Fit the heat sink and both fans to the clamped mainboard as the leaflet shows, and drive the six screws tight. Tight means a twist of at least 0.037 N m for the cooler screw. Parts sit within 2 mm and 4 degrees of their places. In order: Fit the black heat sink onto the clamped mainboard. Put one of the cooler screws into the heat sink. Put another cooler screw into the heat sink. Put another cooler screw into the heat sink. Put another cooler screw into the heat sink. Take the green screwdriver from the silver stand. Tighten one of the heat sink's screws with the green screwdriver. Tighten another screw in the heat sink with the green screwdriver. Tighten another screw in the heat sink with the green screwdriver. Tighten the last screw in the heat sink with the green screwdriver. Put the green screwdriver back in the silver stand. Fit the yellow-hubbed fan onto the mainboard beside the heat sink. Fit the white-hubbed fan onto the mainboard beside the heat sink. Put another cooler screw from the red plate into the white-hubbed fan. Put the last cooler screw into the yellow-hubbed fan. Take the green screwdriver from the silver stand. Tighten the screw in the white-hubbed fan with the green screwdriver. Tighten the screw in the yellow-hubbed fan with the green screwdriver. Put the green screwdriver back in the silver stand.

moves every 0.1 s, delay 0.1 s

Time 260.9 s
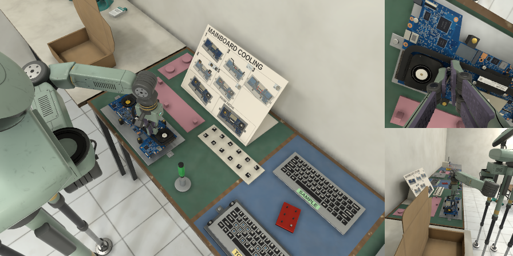C554 R464730414500600500409500541005e375673425

hold
hold
hold
hold
R500498500
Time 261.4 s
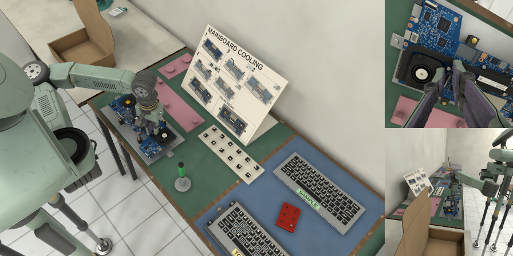C554 R464730414500600500409500541012e375673425

R500495500
R500490500
R500489500
R500492500
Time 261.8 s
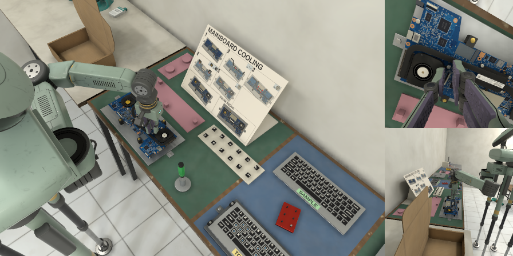C554 R464727414500600500409500541012e375672425

R500498500
hold
hold
R506494497
R513488492
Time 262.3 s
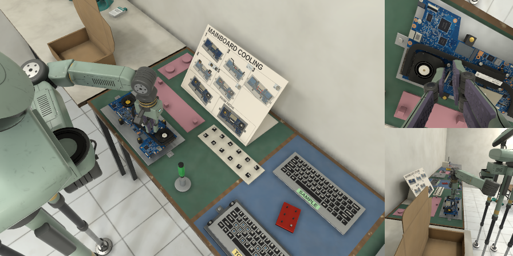C554 R465726414500600500409500541012e376671425

R525489485
R536494478
R548498471
R554499468
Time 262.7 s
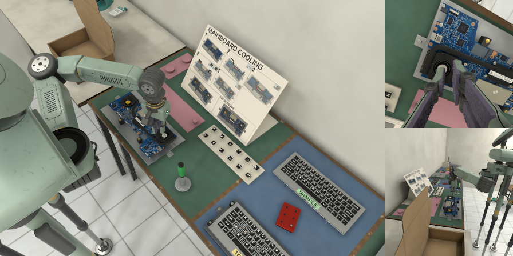C554 R476722407500600500409500541012e393666432

R555500466
R555500466
R556500465
R555500465500499499500
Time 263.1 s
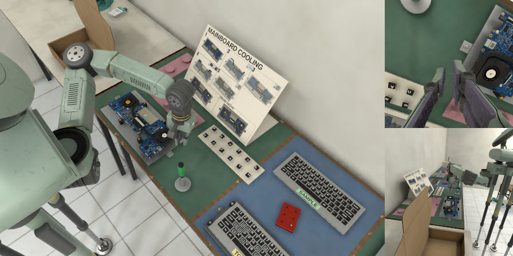C554 R499722394499600500409499541012e423661435

R555500463
R555500463
R554500462
R553500461
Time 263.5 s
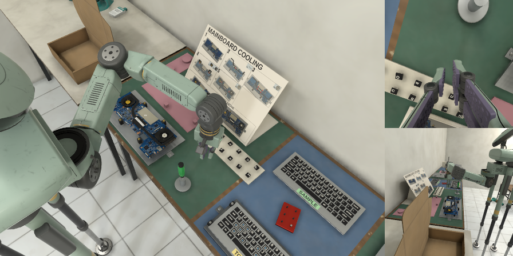C554 R521722379499600500409499541012e451660429

R552500460
R552500459
R551500459
R551500457
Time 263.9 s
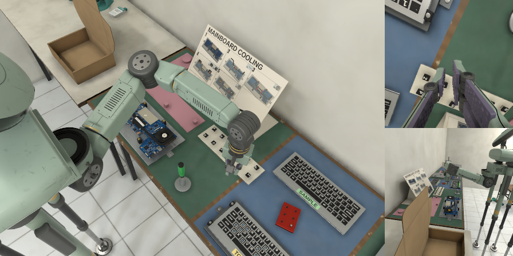C554 R543722363499600500409499541012e474660416

R550501457
R548501457500499499500
R548502457
R548505457
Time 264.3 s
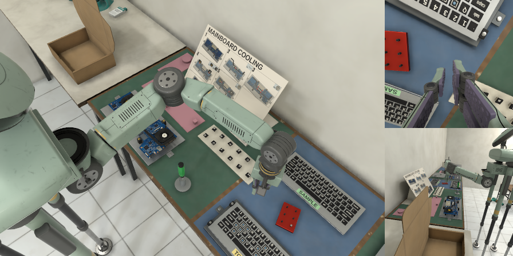C554 R563722345499600500408499540012e493663397

R545509460
R539513466
R530517474
R520521484
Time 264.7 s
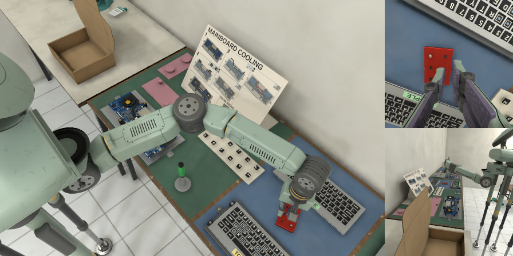C554 R580726329499600500408499540012e505668376

R511519493
R504515498
R501508501
R500503501
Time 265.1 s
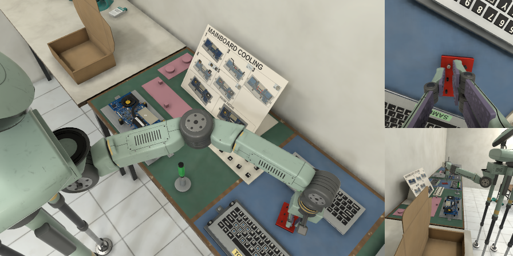C554 R584733326499600500408499540012e506672372

hold
hold
R500502500
R500505500
R500506500
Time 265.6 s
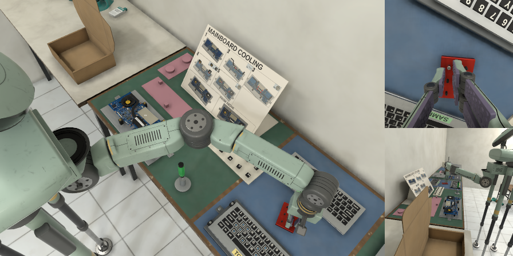C554 R584734326500600500408500540012e506672373

R500505501
hold
hold
hold
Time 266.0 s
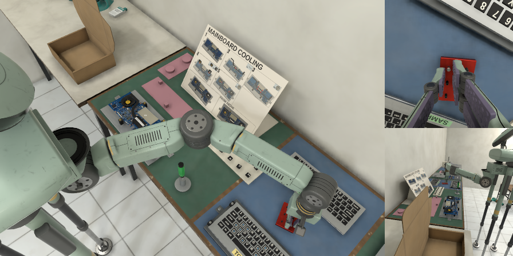C554 R584735326500600500408500540012e506673373

R500500500500500500494
hold
hold
hold
hold
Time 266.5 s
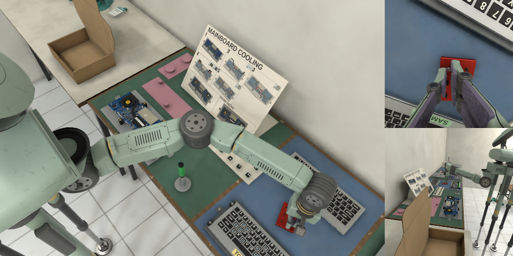C554 R584735326500600500408500540006e506673373

R500500500500500500497
hold
hold
R500498500
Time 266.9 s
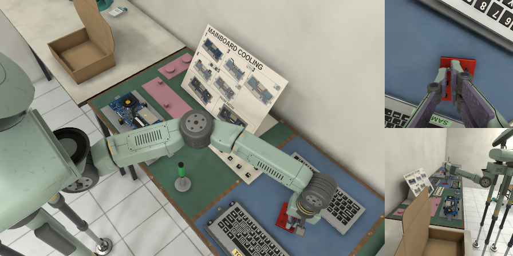C554 R584735326500600500408500540005e506673373

R500495500
R500492499
R500489500
R497483503
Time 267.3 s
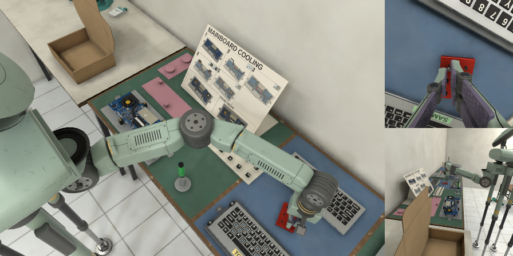C554 R584732326500600500408500540005e506671373

R491478508
R479478518
R467482528
R458487538
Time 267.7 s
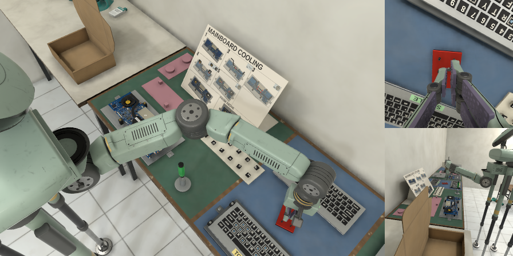C554 R576724333500600501408500540005e501666384

R452492542
R450497543
R450499543
R451500543
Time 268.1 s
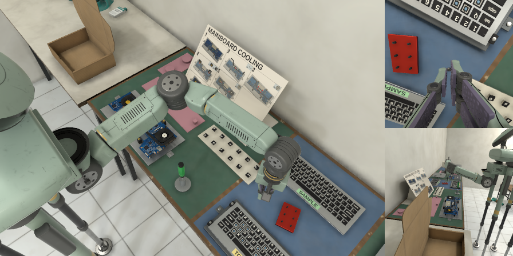C554 R556722350501600500408501540005e485661406

R449501545
R449501545
R449500544
R450500543500501501500
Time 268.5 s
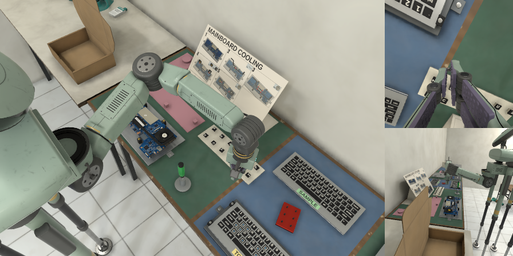C554 R536722367501600500408501540005e464660423

R449500544
R449501544e436499524
R450501544
R450500544
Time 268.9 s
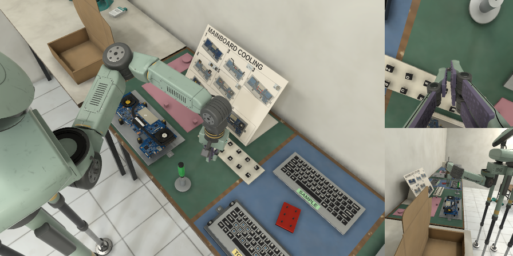C554 R515722385501600500409501541005e438660433

R450500543
R449500544
R449501544
R450500544
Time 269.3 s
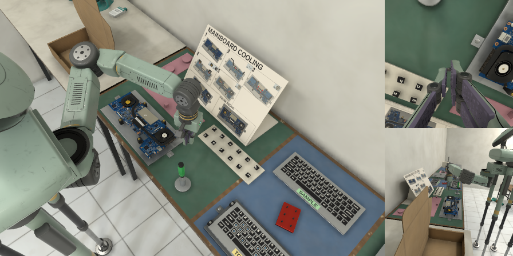C554 R495722402501600500409501541005e410663435

R450500544
R450500544
R451501543500501501500
R450501543
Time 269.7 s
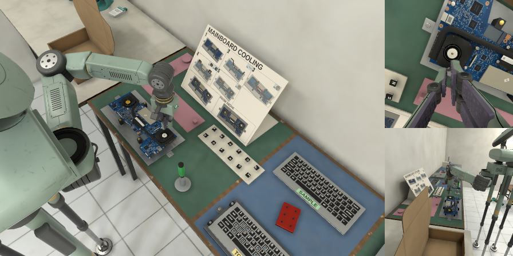C554 R474722420501600500409501541005e384668429

R450500544
R450500544
R452501543
R455503540
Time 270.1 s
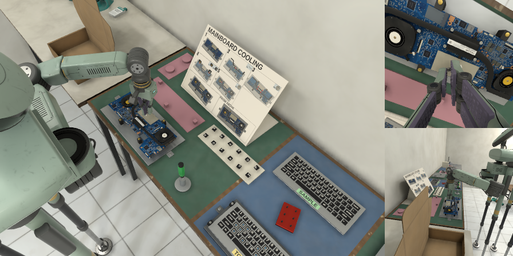C554 R454722437501600500409501541005e366673419

R460506535
R469511527
R478514519
R489514511
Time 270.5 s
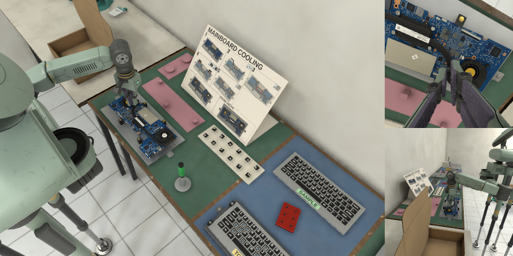C554 R440726448500600500409501541005e358677412

R496511504
R500507501
hold
hold
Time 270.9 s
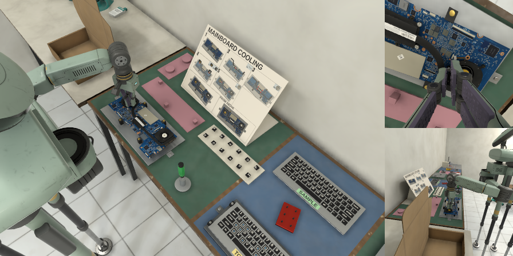C554 R439729449500600500409500541005e357679412

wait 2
R500501500
R500502500
R500503500
hold
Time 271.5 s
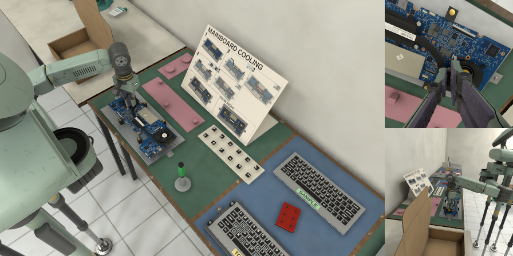C554 R439730449500600500409500541005e357679412

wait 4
R500500499
hold
hold
R500501500
hold
hold
hold
R500500500500500500506
hold
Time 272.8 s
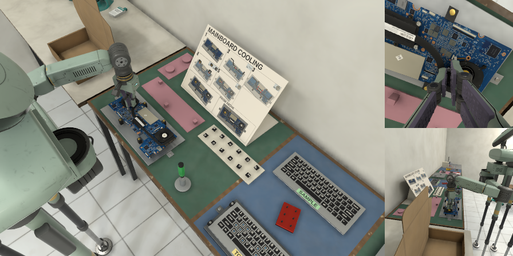C554 R439730449500600500409500541005e357679412

hold
hold
hold
R500498500
